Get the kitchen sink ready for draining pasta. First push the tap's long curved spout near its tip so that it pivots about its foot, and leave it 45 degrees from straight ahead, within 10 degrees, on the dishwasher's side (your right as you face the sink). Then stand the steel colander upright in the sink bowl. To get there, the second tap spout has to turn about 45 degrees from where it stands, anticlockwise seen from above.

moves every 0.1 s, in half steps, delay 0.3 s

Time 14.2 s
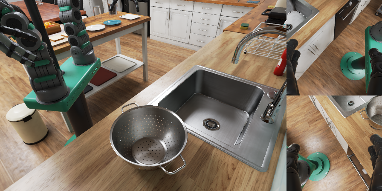C538 R412550378564568535539511408126t500425646i512574647m488574647e332503406 L473550514495570429400500507126t500575645i512426647m488426647e420503591

hold
R514502504496500499500t500506500i500494500m500494500
R533504512492498501500t500512500i500489500m500489500
R558508523485496501500t500511500i500489500m500489500
R582514532480494502500t500509499i500490499m500490499
R597516539475492502500t500507500i500489500m500489500
R602514540475492500500t500506500i500489500m500489500
R602514542475494500500t500506500i500488500m500488500
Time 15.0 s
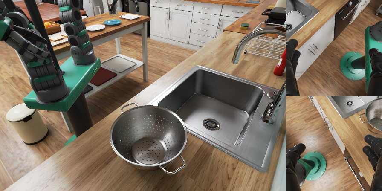C538 R421552381563571531540504409108t500437646i512562647m488562647e336501409 L473550514495571429400500507126t500575645i512426647m488426647e420503591

R603516544475494500500t500506500i500489500m500489500
R602516542472494499500t500507500i500489500m500489500
R604516541472492499500t500508500i500488500m500488500
R604516541475492500500t500509500i500495500m500495500
R604518541475494500500t500509500i500495500m500495500
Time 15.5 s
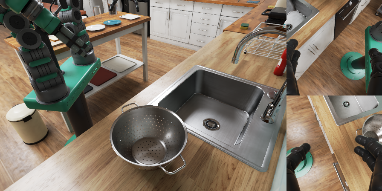C538 R448556392559579518547484413081t500447646i512545647m488545647e355495417 L473550514495571429400500507126t500575645i512426647m488426647e420502591

R604518541472494499500t500509500
R603518544472492499500t500500499i500498500m500498500
R605516543474492498500t500506499i500492499m500492499
R602518542475492500500t500503500i500499500m500499500
R604518541474492498500t500507499i500496499m500496499
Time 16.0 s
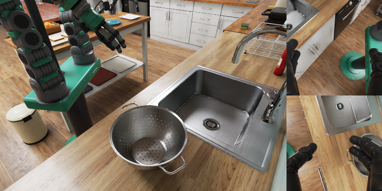C538 R476561402557582502554465423059t500459646i512536647m488536647e379491428 L473550514495571429400500507126t500575645i512426647m488426647e420502591

R604516541474492498500t500502500i500503500m500503500
R604516541474494498500
R606518541472492499500
R604518541472492499500
R606518541474492498500
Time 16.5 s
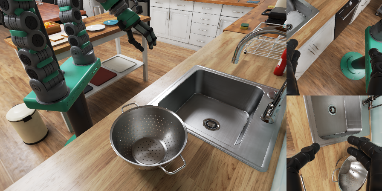C538 R504565413556582487560449438051t500464645i512533646m488533646e405494443 L473550514495571429400500507126t500575645i512426647m488426647e420502591

R604518541475492500500
R606520541475492500500
R606518541474490498500
R606518541474490498500
R599516537476492497500
